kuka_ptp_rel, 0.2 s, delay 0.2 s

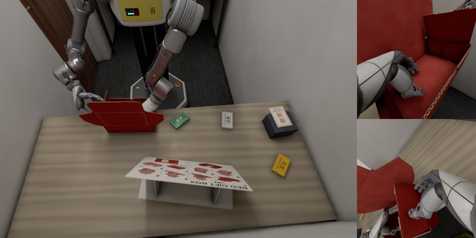R joints 0 32 -5 127 47 -63 94, 560 -241 126, 26 91 -32, 76 -40 -51, 61, tips 12 13 134, 25 90 135, 6 89 135, -11 90 131. L joints 102 16 -136 102 154 32 4, 566 -68 23, -15 -41 -90, -84 54 -10, 49, tips 13 -18 134, 25 -83 135, 6 -84 135, -11 -84 131. Torso joints 731. Base. Camera 1085 110 899, -48 4 -88, 9 100 -1

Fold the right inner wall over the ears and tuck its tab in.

R: PTP_REL {A1 5.82, A2 -3.59, A3 -7.50, A4 -2.61, A5 -13.83, A6 -15.58, A7 5.28}
R: GRIP(60.6)
L: PTP_REL {A1 -0.01, A2 -0.08, A3 0.00, A4 -0.12, A5 0.04, A6 -0.08, A7 0.03}
L: GRIP(49.8)
